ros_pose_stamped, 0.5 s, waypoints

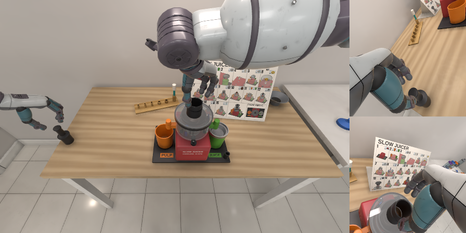R 605 -78 300, 0 0 -100, 66 -75 0, 66, tips 19 14 153, 35 99 154, 9 101 154. L 610 525 156, -1 0 -100, -76 65 1, 40, tips 21 -28 153, 34 -89 155, 9 -89 154. Base. Head 0 48. Camera 203 0 642, 67 0 -74, 0 -100 0
right_pose: {position: {x: 0.6049, y: -0.0779, z: 0.3001}, orientation: {x: -0.935, y: -0.355, z: 0.002, w: 0.000}}
right_gripper: {position: 0.0657}
right_thumb: {thumb_x: 0.0193, thumb_y: 0.0142, thumb_z: 0.1528}
right_index: {index_x: 0.0348, index_y: 0.0993, index_z: 0.1544}
right_middle: {middle_x: 0.0093, middle_y: 0.1014, middle_z: 0.1542}
left_pose: {position: {x: 0.6098, y: 0.5250, z: 0.1555}, orientation: {x: 0.420, y: -0.907, z: -0.001, w: 0.004}}
left_gripper: {position: 0.0404}
left_thumb: {thumb_x: 0.0210, thumb_y: -0.0279, thumb_z: 0.1529}
left_index: {index_x: 0.0340, index_y: -0.0887, index_z: 0.1545}
left_middle: {middle_x: 0.0086, middle_y: -0.0887, middle_z: 0.1540}
base: {forward: 0.0000, left: 0.0000, turn_left: 0.000}
head: {pan: -0.001, tilt: 0.837}

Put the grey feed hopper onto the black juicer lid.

right_pose: {position: {x: 0.6444, y: -0.1515, z: 0.3178}, orientation: {x: -0.909, y: -0.417, z: 0.002, w: 0.003}}
right_gripper: {position: 0.1042}
right_thumb: {thumb_x: 0.0211, thumb_y: -0.0054, thumb_z: 0.1528}
right_index: {index_x: 0.0339, index_y: 0.1210, index_z: 0.1545}
right_middle: {middle_x: 0.0093, middle_y: 0.1228, middle_z: 0.1543}
left_pose: {position: {x: 0.6095, y: 0.5249, z: 0.1550}, orientation: {x: 0.420, y: -0.907, z: -0.001, w: 0.004}}
left_gripper: {position: 0.0408}
left_thumb: {thumb_x: 0.0211, thumb_y: -0.0276, thumb_z: 0.1529}
left_index: {index_x: 0.0340, index_y: -0.0891, index_z: 0.1545}
base: {forward: 0.0000, left: 0.0001, turn_left: 0.000}
head: {pan: 0.000, tilt: 0.836}
